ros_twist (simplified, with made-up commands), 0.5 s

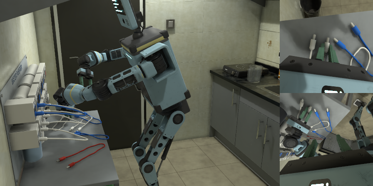R 419 -171 963, 2 68 -73, -79 -44 -42, 64. L 553 -65 795, -17 -42 -89, -93 37 0, 14. Base. Camera 524 1756 1532, -23 -92 -31, -97 25 -1

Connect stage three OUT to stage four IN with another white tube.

right_twist: {linear: {x: 0.000, y: -0.001, z: 0.000}, angular: {x: 0.00, y: 0.00, z: 0.00}}
right_gripper: {position: 0.100}
left_twist: {linear: {x: 0.000, y: 0.000, z: 0.002}, angular: {x: 0.00, y: 0.00, z: 0.00}}
left_gripper: {position: 0.000}
cmd_vel: {linear: {x: 0.000, y: 0.000}, angular: {z: 0.000}}
